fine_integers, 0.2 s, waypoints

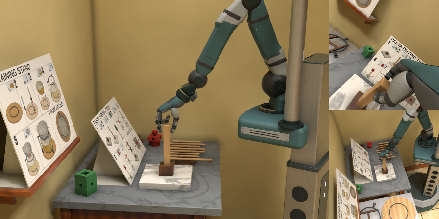R 411 251 215, -1 10 -100, 90 44 3, 17, tips 15 24 125, 15 69 126, 6 43 69. Base. Camera -518 1695 754, 53 -81 -26, -84 -54 0
41079,25110,21476,-16231,-26150,-1140,1696,1488,2440,12454,1470,6936,12598,648,4337,6929,0,0,0

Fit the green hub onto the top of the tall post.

41854,22847,21965,-17034,-25661,-1167,1573,1475,2536,12452,1457,6838,12603,643,4352,7068,26,0,-2
